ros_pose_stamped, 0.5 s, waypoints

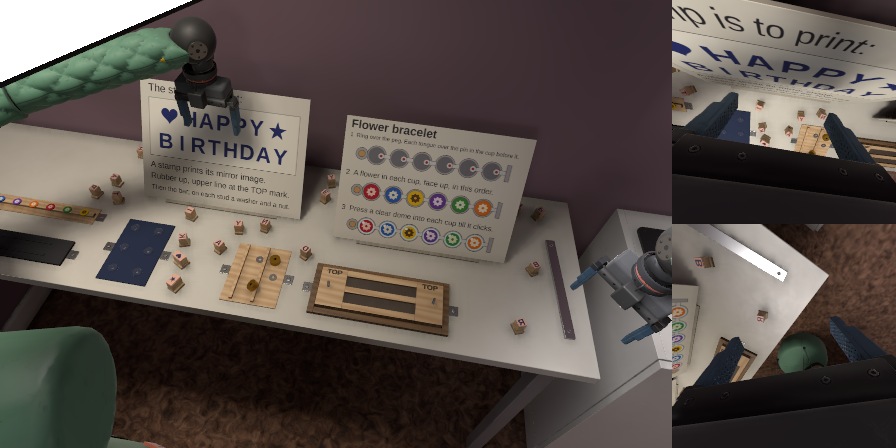R 577 -674 987, 5 14 -99, -67 -73 -14, 110. L 827 184 1026, 0 0 -100, 0 -100 0, 110. Camera 58 -281 1724, 62 13 -78, 24 -97 3
right_pose: {position: {x: 0.5769, y: -0.6740, z: 0.9869}, orientation: {x: -0.931, y: 0.357, z: 0.001, w: 0.074}}
right_gripper: {position: 0.1100}
left_pose: {position: {x: 0.8271, y: 0.1839, z: 1.0264}, orientation: {x: -1.000, y: 0.000, z: 0.001, w: 0.001}}
left_gripper: {position: 0.1100}

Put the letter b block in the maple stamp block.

right_pose: {position: {x: 0.5699, y: -0.6808, z: 0.9628}, orientation: {x: -0.909, y: 0.409, z: 0.014, w: 0.083}}
left_pose: {position: {x: 0.8271, y: 0.1837, z: 1.0261}, orientation: {x: -1.000, y: 0.000, z: 0.000, w: 0.001}}
